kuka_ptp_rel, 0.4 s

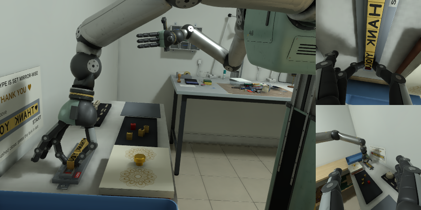R joints -15 48 40 120 -64 36 150, 454 -292 1124, 47 88 -7, 87 -47 -12, 126, tips 0 -75 145, 23 74 147, 0 74 147, -23 74 147. L joints 93 15 -123 63 -72 1 140, 651 247 838, 8 31 -95, -100 1 -9, 13, tips 0 16 144, 23 -78 145, 0 -15 146, -23 -78 145. Torso joints 739. Base. Camera 474 819 1152, -5 -96 -27, -100 3 7

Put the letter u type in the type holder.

L: PTP_REL {A1 -0.23, A2 -0.58, A3 0.18, A4 -0.40, A5 -0.16, A6 0.00, A7 0.22}
L: GRIP(0.0)
